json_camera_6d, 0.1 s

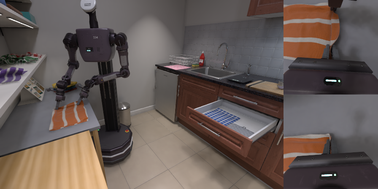R -738 118 1183, -25 97 6, -48 -17 86, 3. L -590 82 1258, -47 88 -9, -48 -17 86, 9. Base. Camera 1356, -2 -92 -39
{"right": {"position": [-0.738, 0.118, 1.183], "rotation": [-0.842, -0.188, -0.506, -0.479, -0.172, 0.861], "gripper": 0.003}, "left": {"position": [-0.590, 0.082, 1.258], "rotation": [-0.742, -0.450, -0.497, -0.477, -0.167, 0.863], "gripper": 0.009}, "base": [0.000, 0.000, 0.000]}

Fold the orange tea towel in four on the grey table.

{"right": {"position": [-0.735, 0.110, 1.171], "rotation": [-0.841, -0.187, -0.507, -0.480, -0.176, 0.860], "gripper": 0.001}, "left": {"position": [-0.587, 0.074, 1.247], "rotation": [-0.741, -0.445, -0.503, -0.478, -0.177, 0.861], "gripper": 0.005}, "base": [0.000, 0.000, 0.000]}
